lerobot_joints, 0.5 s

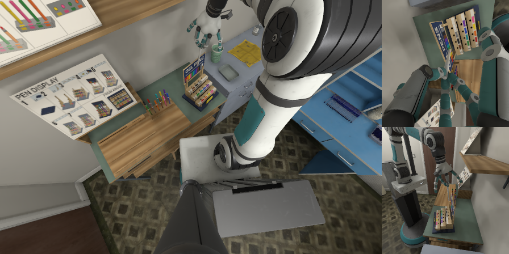R joints -2 8 99 11 61 -150, 597 59 1270, 20 18 -96, -83 55 -7, 6, tips 0 -11 146, 89 -29 145, 6 9 146, -7 9 147, -89 -29 145. Torso joints 786. Base. Camera -3 181 1706, 36 -4 -93, -11 -99 0
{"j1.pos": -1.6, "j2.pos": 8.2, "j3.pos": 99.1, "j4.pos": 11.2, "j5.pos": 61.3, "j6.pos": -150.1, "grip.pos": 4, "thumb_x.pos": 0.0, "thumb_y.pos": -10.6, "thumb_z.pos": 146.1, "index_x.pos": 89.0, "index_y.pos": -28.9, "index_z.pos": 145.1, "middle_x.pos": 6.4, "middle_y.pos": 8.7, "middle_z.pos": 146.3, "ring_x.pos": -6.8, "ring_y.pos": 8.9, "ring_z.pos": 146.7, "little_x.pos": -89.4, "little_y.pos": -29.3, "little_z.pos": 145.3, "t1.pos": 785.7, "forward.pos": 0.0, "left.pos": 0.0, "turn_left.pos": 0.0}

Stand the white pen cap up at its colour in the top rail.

{"j1.pos": -0.1, "j2.pos": 25.3, "j3.pos": 93.0, "j4.pos": 6.4, "j5.pos": 55.9, "j6.pos": -152.6, "grip.pos": 0, "thumb_x.pos": 0.0, "thumb_y.pos": -4.3, "thumb_z.pos": 142.8, "index_x.pos": 89.0, "index_y.pos": -28.8, "index_z.pos": 145.2, "middle_x.pos": 3.4, "middle_y.pos": 3.8, "middle_z.pos": 143.3, "ring_x.pos": -3.7, "ring_y.pos": 3.0, "ring_z.pos": 142.8, "little_x.pos": -89.3, "little_y.pos": -29.4, "little_z.pos": 145.4, "t1.pos": 785.8, "forward.pos": 0.0, "left.pos": 0.1, "turn_left.pos": 0.0}
